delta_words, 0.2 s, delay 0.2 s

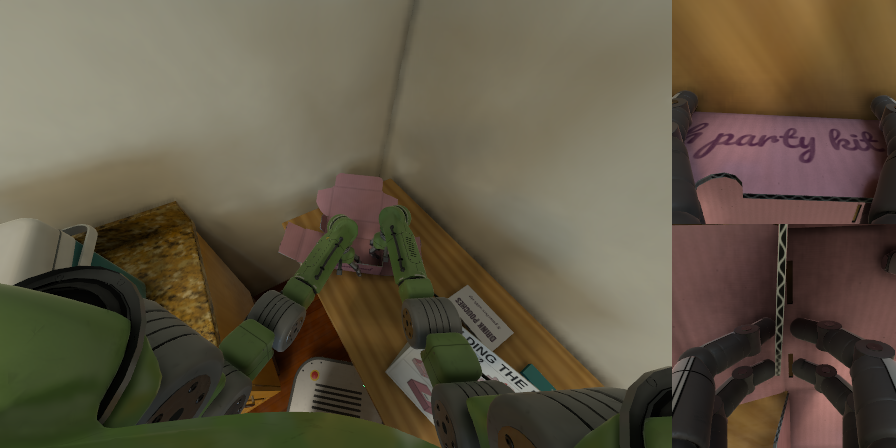R 182 788 439, 2 100 8, -99 0 16, 9, tips 18 -13 147, 18 13 144, -18 14 144, -18 -14 144. L 18 802 383, 0 100 -2, -99 0 12, 126, tips 19 74 146, 18 -74 147, -18 -74 146, -18 73 147. Base. Camera 817, 0 80 59, 100 0 0

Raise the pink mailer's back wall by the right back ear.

R right 10 up 36 away 41 open 27t500487499i500514502m500512502r500488502 L left 1 down 9 near 3 tipnear 1t500500500i500501500m500514504r500483506 B500500500
